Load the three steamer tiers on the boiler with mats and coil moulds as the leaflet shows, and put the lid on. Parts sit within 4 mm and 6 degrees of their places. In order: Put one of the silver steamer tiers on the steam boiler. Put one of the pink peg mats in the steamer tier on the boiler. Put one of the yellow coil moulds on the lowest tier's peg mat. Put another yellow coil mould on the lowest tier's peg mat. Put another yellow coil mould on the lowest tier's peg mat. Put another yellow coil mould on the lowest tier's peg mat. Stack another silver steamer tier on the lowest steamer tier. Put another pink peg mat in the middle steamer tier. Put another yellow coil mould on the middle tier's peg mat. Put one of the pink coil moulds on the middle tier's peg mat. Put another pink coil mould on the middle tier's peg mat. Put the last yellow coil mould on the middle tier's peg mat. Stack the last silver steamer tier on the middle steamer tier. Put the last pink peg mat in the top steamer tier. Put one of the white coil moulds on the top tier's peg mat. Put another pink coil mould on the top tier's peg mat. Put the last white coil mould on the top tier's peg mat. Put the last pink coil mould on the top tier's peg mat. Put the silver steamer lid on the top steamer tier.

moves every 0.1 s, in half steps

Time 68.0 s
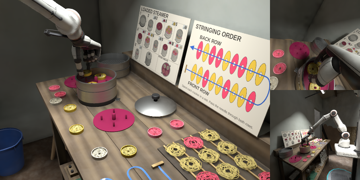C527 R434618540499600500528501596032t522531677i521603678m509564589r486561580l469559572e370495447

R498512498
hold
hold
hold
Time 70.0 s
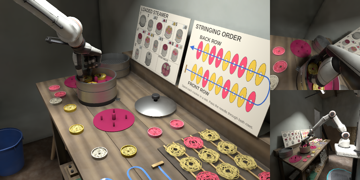C527 R434625540500600499528501596032t521531677i521603678m509564589r486561580l469559572e372497449

R498506498t500507499i501493499
Rt501501500i500499500
Rt501499500i500501500
Rt501499500i500501500
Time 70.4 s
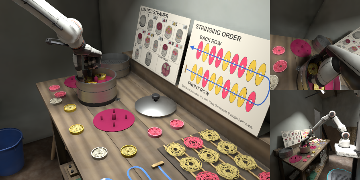C527 R434626540500600499528501596033t521530677i521604678m509564589r486561580l469559572e373498450

Rt500498500i500502500
Rt500498500i500502500
Rt500495500i500504500m500498505r500499502l500499502
Ri500503500m500499508r500500505l501497508
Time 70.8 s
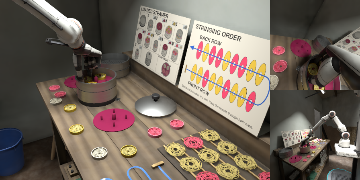C527 R434626540500600500528501596038t521526677i521607678m509564590r486561580l469559573e373498450

Rt500498500m500499508r500499507l500499506
Rm500500509r500499504l501499503
Rm500499508r500496506l501500502
Rm500499506r500497505l501500502
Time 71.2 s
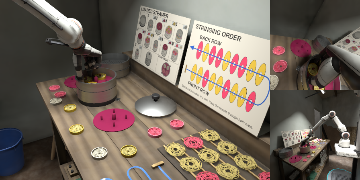C527 R434626540500600500528501596040t521524677i521609678m509562602r486559588l469557579e373498450

Rr500498505l500500504
Ri500499500r500500503
Rm500500501
R500490498l501499502
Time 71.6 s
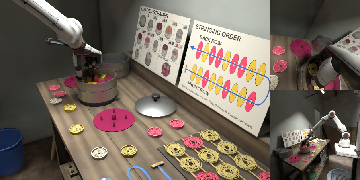C527 R434626540500600500528501596039t521524677i521609678m509561605r486557593l469557583e373498450

R500470498r500500501
R498452498t500497500i500503500
R499442496
R498446479500498500500
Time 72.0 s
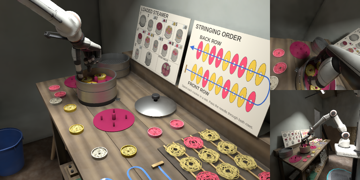C527 R434617540500600500528500596042t521522677i521611678m509561605r486557594l470556584e369495446

R500456449
R500470420500498500500
R500484400500496500500
R500498392
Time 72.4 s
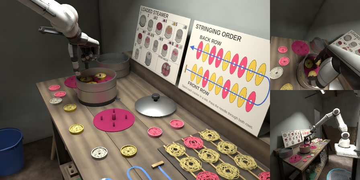C527 R434610525501600501526499597043t521522677i521611678m509561605r486557594l470556584e363490436

R501508388500496502500
R501514388
R500520390498498502500
R498528389496496501500
